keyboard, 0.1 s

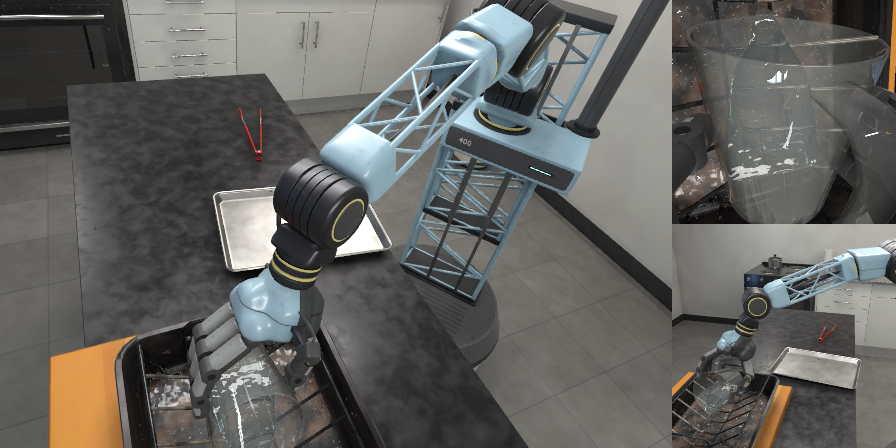R -43 582 312, -25 91 -32, -90 -34 -27, 101, tips 0 -64 176, 30 64 179, 0 60 178, -30 56 178. Camera 1659, 9 67 74, 99 -13 0

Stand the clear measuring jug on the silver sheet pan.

> a1 r4 w2 k1 l1 x15
